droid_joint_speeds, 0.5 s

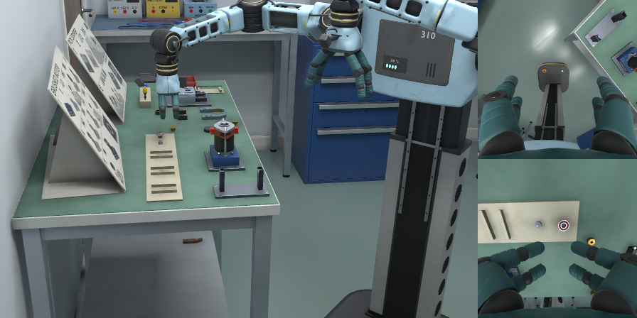R joints 33 91 -43 81 -87 82 -55, 387 -590 66, -1 2 -100, -71 -70 -1, 31, tips 18 -23 110, 19 24 110, -19 24 110, -19 -24 110. L joints 106 6 -80 84 -75 103 -9, 408 -52 273, 0 0 -100, 0 -100 0, 112, tips 19 66 131, 19 -66 131, -19 -66 131, -19 66 131. Torso joints 746. Base. Camera 1591 556 657, -74 -55 -40, -60 80 2

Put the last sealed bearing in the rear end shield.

[-0.04, -0.05, -0.03, -0.06, -0.01, -0.08, -0.03, 0.78, 0.000, -0.001, 0.001, 0.000, -0.002, 0.000, 0.000, -0.002, 0.000, 0.000, 0.002, 0.000, 0.00, 0.00, 0.00, 0.00, 0.00, 0.00, 0.00, 0.00, 0.000, 0.000, 0.000, 0.000, 0.000, 0.000, 0.000, 0.000, 0.000, 0.000, 0.000, 0.000, 0.000, 0.000, 0.000, 0.000]
